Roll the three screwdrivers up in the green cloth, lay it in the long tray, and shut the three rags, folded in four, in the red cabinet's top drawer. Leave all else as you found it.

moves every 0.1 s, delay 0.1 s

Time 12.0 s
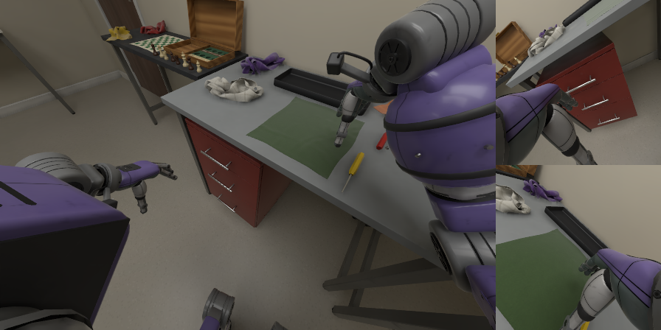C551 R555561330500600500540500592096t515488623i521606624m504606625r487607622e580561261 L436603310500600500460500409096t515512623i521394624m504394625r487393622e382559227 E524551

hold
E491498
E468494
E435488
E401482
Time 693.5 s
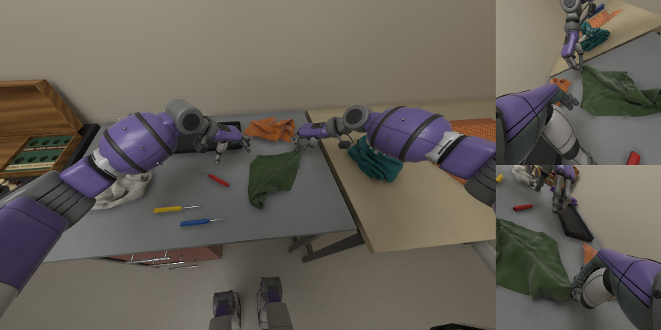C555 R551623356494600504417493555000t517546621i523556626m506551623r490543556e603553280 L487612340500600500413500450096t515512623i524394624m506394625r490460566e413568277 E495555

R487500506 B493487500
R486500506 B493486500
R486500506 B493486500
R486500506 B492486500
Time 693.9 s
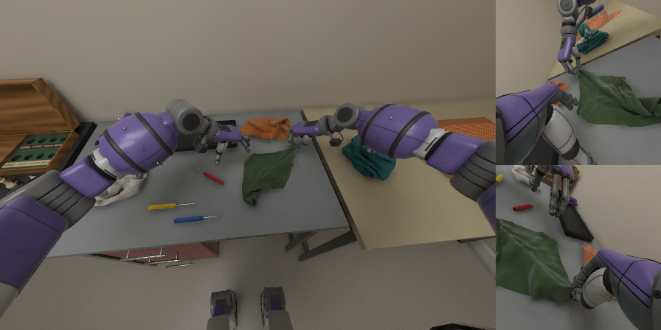C555 R546623359494600504417493555000t517546621i523556626m506551623r490543556e600554283 L487612340500600500413500450096t515512623i524394624m506394625r490460566e413568277 E495555

R485500507 B492486500
R485499506e491498510 B492485500
R485499506 Le498497502 B492485501
R485500507 B492485501
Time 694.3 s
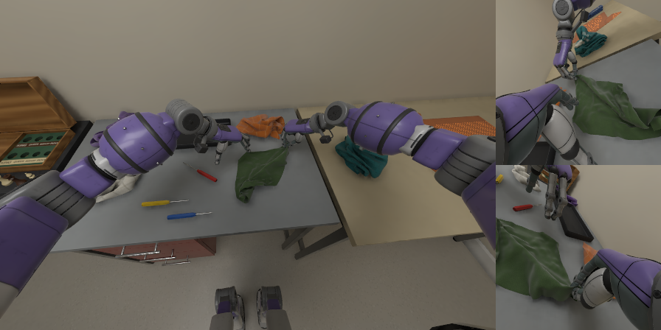C555 R540623362494600504417493555000t517546621i523556626m506551623r490543556e596554287 L487612340500600500413500450096t515512623i524394624m506394625r490460566e413568277 E495555

R485500506 B493485500
R486500506 B493486500
R486500506 B493486500
R487500506 B493487500
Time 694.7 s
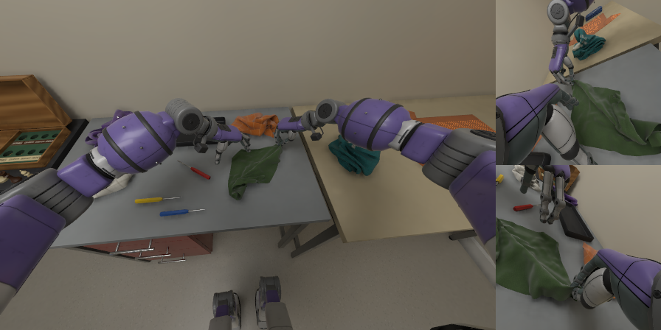C555 R533623364494600504417493555000t517546621i523556626m506551623r490543556e592555290 L487611340500600500413500450096t515512623i524394624m506394625r490460566e412567278 E495555

R488500506 B493488500
R488500505 B494489500
R488500504 B494489501
R491500504 B495490500
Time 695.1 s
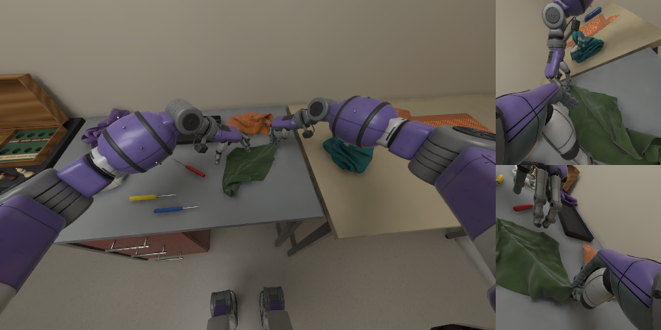C555 R528623367494600504416493555000t517546621i523556626m506551623r490543556e587555293 L487611340500600500413500450096t515512623i524394624m506394625r490460566e412567278 E495555

R492500504 B496492500
R494500503 B497493500
R494500503 B497495500
R495500502 B498496500
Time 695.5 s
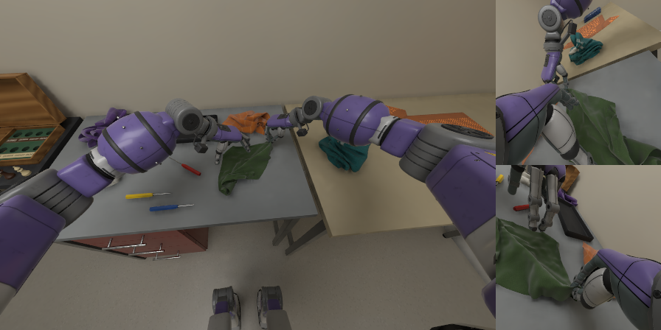C555 R525623368494600504417493555000t517546621i523556626m506551623r490543556e585556294 L487611340500600500413500450096t515512623i524394624m506394625r490460566e412567278 E495555

B498497500
hold
hold
hold
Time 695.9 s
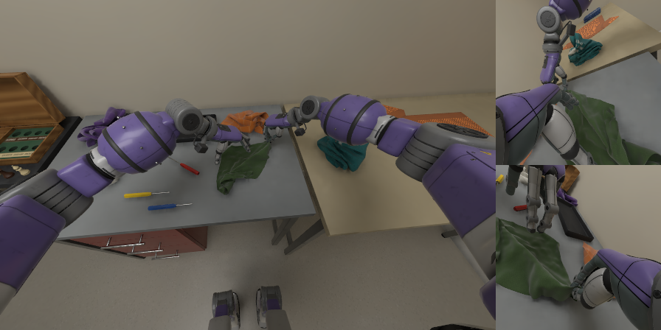C555 R523623369494600504417493555000t517546621i523556626m506551623r490543556e583556295 L487611340500600500413500450096t515512623i524394624m506394625r490460566e412567278 E495555

hold
hold
hold
L498503506500501500500t500490501i500504501m500505500
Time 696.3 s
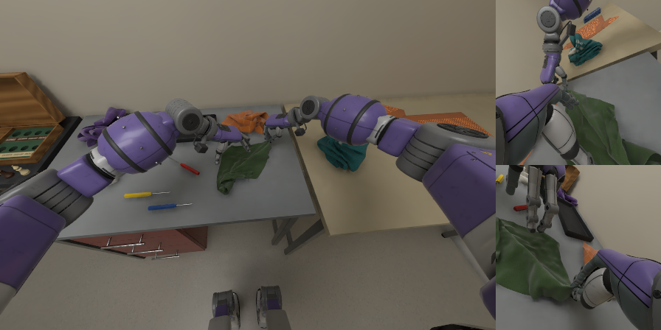C555 R523623369494600504417493555000t517546621i523556626m506551623r490543556e584556295 L487611340500600500413500450096t515512623i524394624m506394625r490460566e412567278 E495555

L496506514t500485501i500510501m500511500
L495508520500502500500t500484501i500512500m500513500
L495510523500503500500t500486500i500509499m500512500
L494510523500503500500t500486500i500509499m500512500
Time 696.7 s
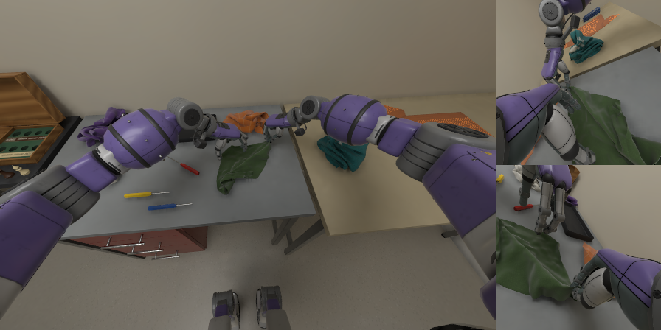C555 R523623369494600504417493555000t517546621i523556626m506551623r490543556e584556295 L485614346500600500412500452074t515496624i524407625m506406625r490460566e415567280 E495555

L494510522501502500500t500487500i500512500m500512500
L495510519501502500500t500487500i500513500m500512500
L496510517500503500500t500492500i500513500m500512500
L497509514500503500500t500499500i500511500m500510500
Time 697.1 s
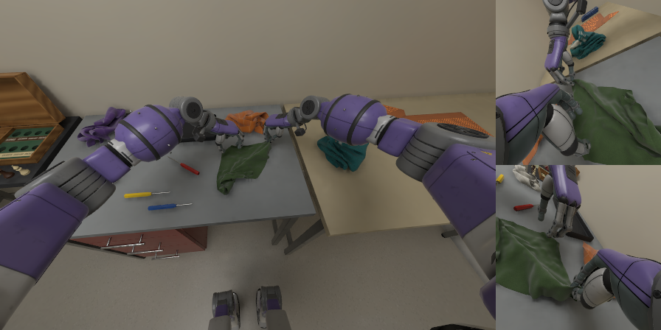C555 R523623369494600504417493555000t517546621i523556626m506551623r490543556e584556295 L483619355500600500410500456043t515479624i524421625m506422625r490460566e421567283 E495555

L498509511501502500500t500499500i500505500m500505500
L499509508501501500500t499500500i499500500m500501500
L499509507t500490498i499503499m500504499r500500499
L500509506t500501500i500500501m501500500r500500501
